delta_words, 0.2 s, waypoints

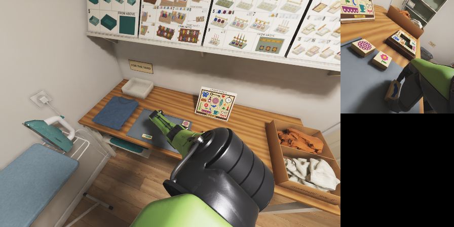R 9 793 474, 0 100 0, 94 0 -35, 31, tips 15 14 124, 15 78 125, 6 43 73, -10 40 65. Base. Head -52 49. Camera 828, 0 75 66, 100 0 0

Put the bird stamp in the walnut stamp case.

R up 13 tipright 1 close 2t500502500i500499500m500500499r500500499 B500500500 E501500
